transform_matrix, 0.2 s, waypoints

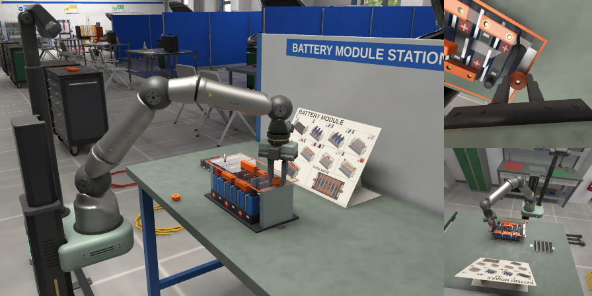R 507 -379 158, 0 0 -100, 53 -85 0, 29. Base. Camera -237 -1271 634, 50 81 -31, 85 -53 -2
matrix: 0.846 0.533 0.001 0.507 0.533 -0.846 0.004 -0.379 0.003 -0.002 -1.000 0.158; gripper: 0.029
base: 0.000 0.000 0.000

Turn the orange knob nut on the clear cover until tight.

matrix: 0.961 -0.276 -0.005 0.508 -0.276 -0.961 0.003 -0.379 -0.006 -0.002 -1.000 0.159; gripper: 0.000
base: 0.000 -0.001 0.000
